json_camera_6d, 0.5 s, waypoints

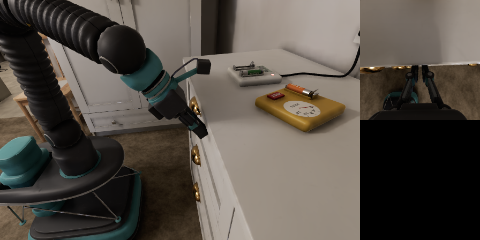R 49 22 411, 63 61 48, 8 57 -82, 8. Camera 409, -6 -82 -57
{"arm": {"position": [0.049, 0.022, 0.411], "rotation": [0.770, -0.558, -0.308, 0.082, 0.566, -0.820], "gripper": 0.008}}

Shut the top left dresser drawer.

{"arm": {"position": [0.030, 0.021, 0.408], "rotation": [0.767, -0.562, -0.311, 0.081, 0.565, -0.821], "gripper": 0.009}}
